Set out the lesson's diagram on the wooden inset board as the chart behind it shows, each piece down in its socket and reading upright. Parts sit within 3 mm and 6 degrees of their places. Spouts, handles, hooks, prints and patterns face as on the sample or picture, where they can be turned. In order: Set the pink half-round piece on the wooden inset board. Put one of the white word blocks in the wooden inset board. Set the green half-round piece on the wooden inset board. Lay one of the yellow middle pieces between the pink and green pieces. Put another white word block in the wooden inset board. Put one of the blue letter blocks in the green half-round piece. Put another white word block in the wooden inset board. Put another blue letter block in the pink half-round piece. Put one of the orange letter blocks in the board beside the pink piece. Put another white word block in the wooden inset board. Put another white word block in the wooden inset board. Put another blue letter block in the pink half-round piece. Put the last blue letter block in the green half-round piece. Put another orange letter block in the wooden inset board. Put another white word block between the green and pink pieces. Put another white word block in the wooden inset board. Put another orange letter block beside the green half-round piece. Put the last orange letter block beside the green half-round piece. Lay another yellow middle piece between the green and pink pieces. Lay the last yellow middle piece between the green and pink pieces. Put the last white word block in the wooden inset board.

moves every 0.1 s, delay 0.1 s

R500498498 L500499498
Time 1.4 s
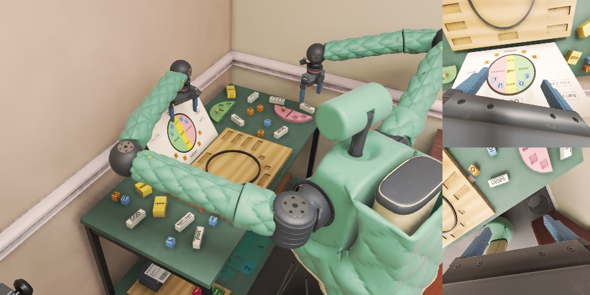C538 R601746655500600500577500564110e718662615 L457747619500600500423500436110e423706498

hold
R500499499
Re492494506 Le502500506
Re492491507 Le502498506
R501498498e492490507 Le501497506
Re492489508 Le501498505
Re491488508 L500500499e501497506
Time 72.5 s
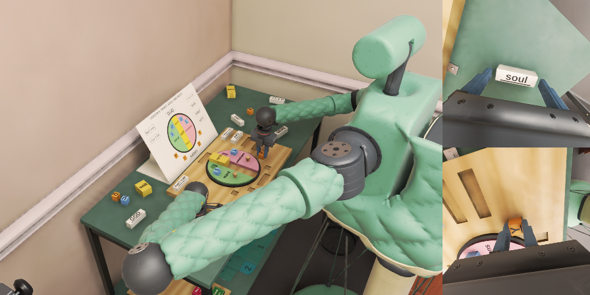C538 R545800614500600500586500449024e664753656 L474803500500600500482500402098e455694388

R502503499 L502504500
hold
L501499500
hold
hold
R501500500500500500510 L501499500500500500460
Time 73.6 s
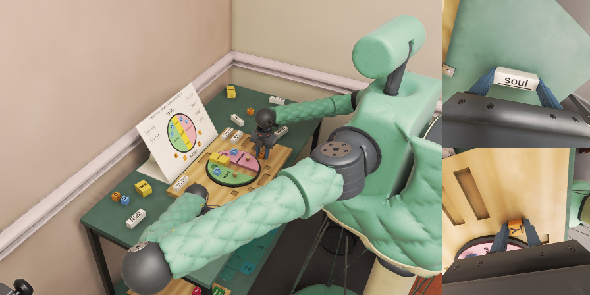C538 R545802614500600500586500449032e664753656 L474805500500600500482500402082e455694389

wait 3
L501498500
hold
hold
R501492500 L501491500
R502484501 L502483502500499500500
R503477505500499500500 L504473507500497500500
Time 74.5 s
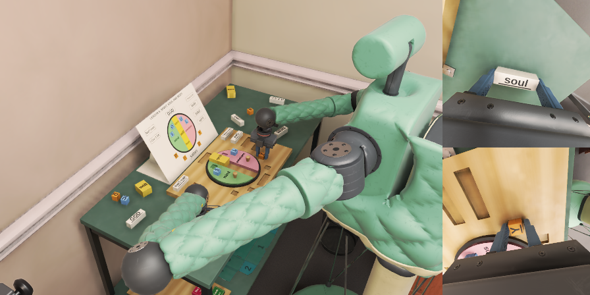C538 R545801614500600500586500449032e664753656 L475804500500600500482500402082e455694388

R505476512500497500508 L507467513500494500500
R508480525500494500500e507479512 L510466526500487500500
R511485540500489500500 L515470539500479500500
R514492552500483500500 L519478550499472500500e476503555
R515497557499478500500 L521485555500468500500
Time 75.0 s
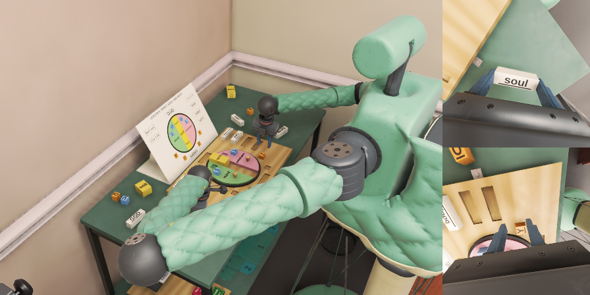C538 R548790625500600501590500457040e669744661 L479789511500600500501500400082e451692395

R516497561500474500500 L523489560500465501500
R517498562500473500500 L524495560500464500500
R517498561500474500500 L523497560501464500500e488518571
R517498561500474500500 L523498559501464501500
R517498560501473500500 L523499559501465501500
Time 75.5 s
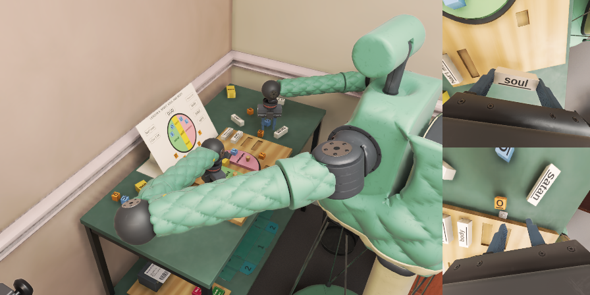C538 R556790657500600500600500501040e682729666 L490785542500600499560499420082e442699430

R517498561501473500500 L523499560501464500500
R515498560500474500500e504485504 L522499559501465500500e505519566
R515497562500473500500 L523499559500464500500e508518567
R516497560501473500500 L522499559501464500500e512518565
R516498559501474500500 L521499558501465501500e516520563
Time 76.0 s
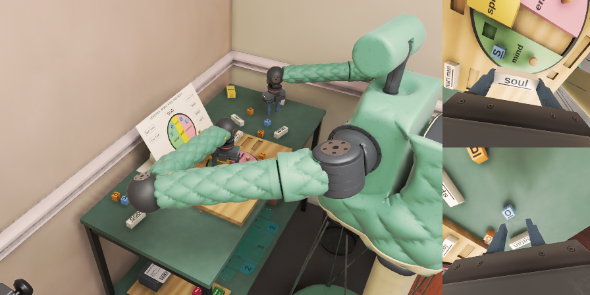C538 R565790690500600499587500548040e689718668 L503785575500600499597500474082e444709465

R516497561501473500500 L522498559501464501500e519520562
R515497560500473500500 L523498559501464500500e523519562
R515498558501475500500 L522499559501464500500
R514499553501478501500 L522499559501465501500
R513500547501482500500 L522499559501464501500
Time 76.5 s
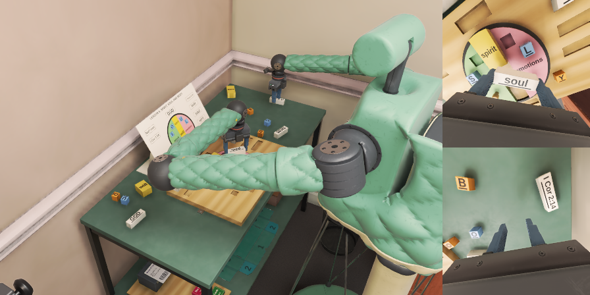C538 R574790722500600499556500583040e688715669 L515785607500600499592500538082e454718496

R511503539501488500500 L522499558501465500500
R506506526501494500500 L520502552501471500500
R504507516501497500500 L517505547501477501500
R502507507 L513511537501485501500
R501506501 L510517527501492500500
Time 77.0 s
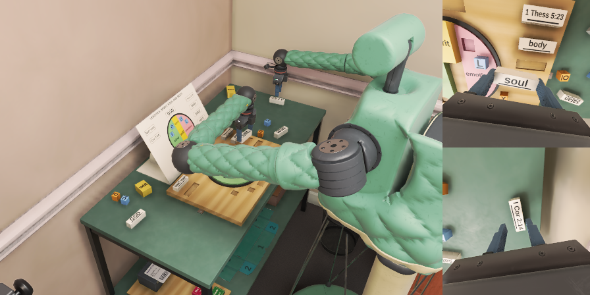C538 R579793742500600499538501593040e683716670 L526787637500600499557501582082e471725523

R500503498 L505520513501497500500
L501520504
L499514499
L500509498500500500500
L500504498
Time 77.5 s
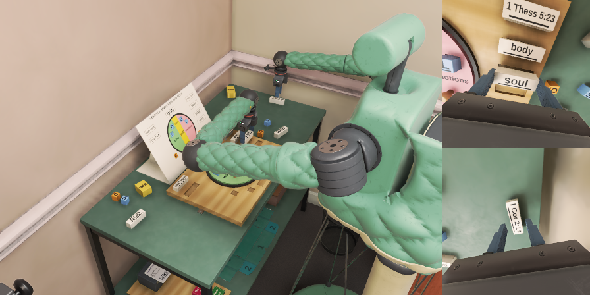C538 R579795742500600500538500593040e682717670 L529796645500600500551500586082e477729529

hold
hold
L501498499
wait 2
R499497498 L499498498
R498496497 L499498497
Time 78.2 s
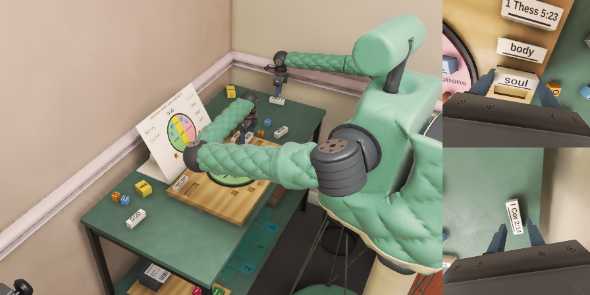C538 R579796742500600500538500593040e682717670 L529798645500600500551500586082e478730529

L499498497
hold
hold
hold
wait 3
R500502499500501500500 L501500498
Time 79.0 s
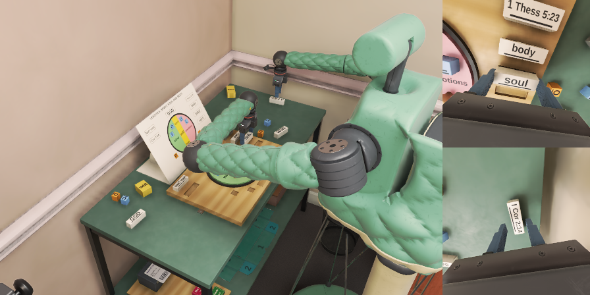C538 R579795742500600500538500593040e682717670 L529798644500600500551500586082e478730528

R499506499500502500500 L501501498
R499512499500502500500 L501503499
R499515499 L500503499
R500515499500501500500 L500503499
R501512499 L500502499
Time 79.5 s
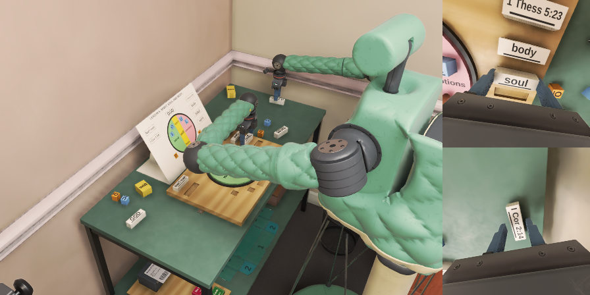C538 R578801742500600500540500592040e680719669 L529800644500600500551500586082e478731528

R501508498 L500502498
R500503498 L501501498
R500500499 L500500498
R500498499
hold
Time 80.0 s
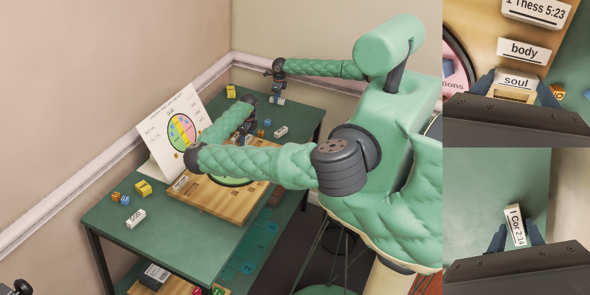C538 R578805742500600500541500591040e679721669 L529801644500600500551500586082e478732528

hold
R500498499500500500460 L500499498500500500510
L500499498500500500509
hold
hold
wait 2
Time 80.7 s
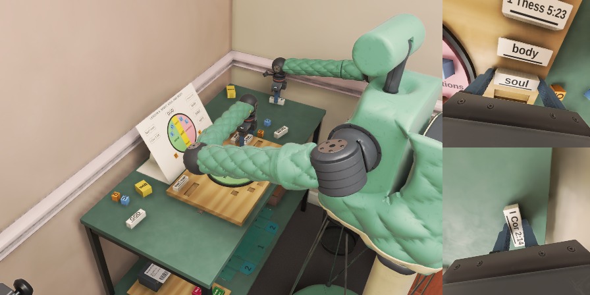C538 R578805742500600500541500591024e679722669 L529801644500600500551500586091e478732528

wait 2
R500490498 L500491499
R500482497e493496503 L500484498
R497472492501499500500 L496477494
R492466484500498500500 L491475488500500500460
R483466471500496500500 L479478478500499501460
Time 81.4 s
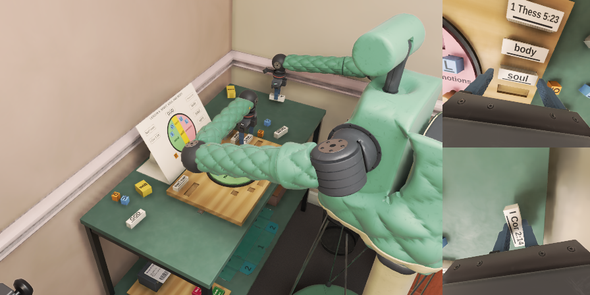C538 R577797740500600500540500592024e681718670 L528795643500600500551500586091e476729527

R475471459500493500500 L468485468500499501460
R470480450500490500500 L459492459501498501479
R467487446499487500500 L455496454501497502500
R468493445499486500500e480508502 L455498454501497502500
R468497445500486500500 L454498455501497502500
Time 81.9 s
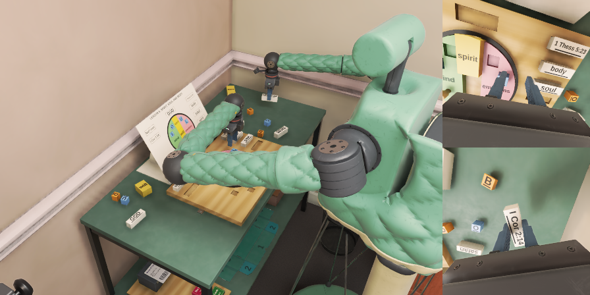C538 R562786717500600500524500597024e681717670 L508789624497600502548500588040e462725509

R467498444500486500500 L454499454501497502500
R467498445499487500500 L455499454501497502500
R467498444500487500500 L454499453500497502500e484492453
R467498445500486500500 L454498453500497502500e486490453
R467498444500486500500 L454498454501497503500e488491453
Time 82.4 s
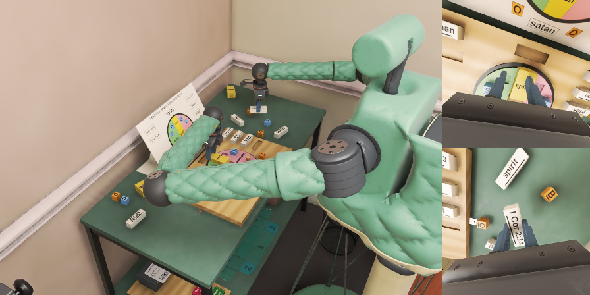C538 R544786688500600501498499600024e671722671 L483789600493600503543500590040e450722481

R467499444500486500500 L454499454501497503500e491493453
R467499444500486500500 L453499453501497502500e493492453
R467498446499487500500 L454498454501497502500
R467499445499487500500e457513495 L455499454501497502500
R468498445500487500500 L455499455501497503500
